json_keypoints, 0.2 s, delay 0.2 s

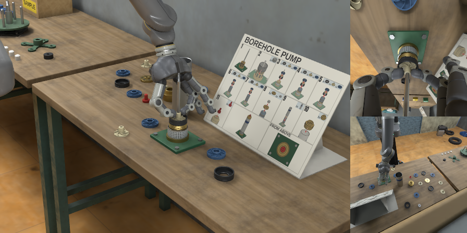R 616 -65 86, 7 -40 -91, 98 17 0, 15, tips 0 -23 158, 30 95 177, 0 15 160, -30 95 176. Base. Camera -6 -1420 806, 37 82 -44, 92 -40 2
{"arm": {"points": [607.5, -16.8, 195.1, 598.7, -68.1, 85.6, 632.9, -62.0, 85.5], "thumb": [0.0, -22.7, 158.0], "index": [30.3, 94.7, 176.5], "middle": [0.0, 15.4, 160.2], "ring": [-30.3, 95.1, 175.9]}, "base": [0.0, 0.0, 0.000]}

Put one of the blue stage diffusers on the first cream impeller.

{"arm": {"points": [580.0, 5.0, 223.7, 565.1, -55.2, 116.6, 623.7, -38.7, 116.5], "thumb": [0.0, -33.3, 159.0], "index": [30.3, 117.4, 162.9], "middle": [0.0, 30.6, 160.2], "ring": [-30.3, 113.3, 166.4]}}
